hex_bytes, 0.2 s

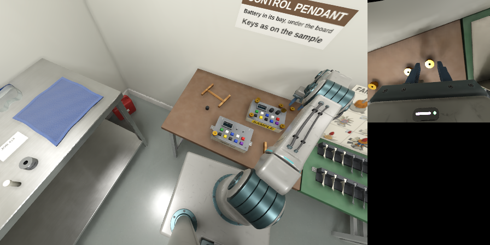R 674 743 513, 0 100 0, 77 0 -63, 42. Base. Camera 784, 0 88 47, 100 0 0

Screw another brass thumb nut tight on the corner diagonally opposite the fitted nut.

7EA80A8878008008009D6800800800
